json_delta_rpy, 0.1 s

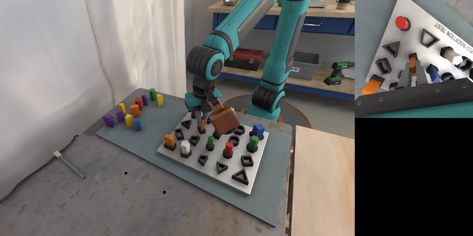R 598 -110 802, 0 -1 -100, -78 63 0, 11. Camera 1021 135 1244, -58 -49 -65, -61 79 -6

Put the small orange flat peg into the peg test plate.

{"arm": {"position": {"x": 0.1, "y": 0.0, "z": -1.3}, "grip": 0.00}}
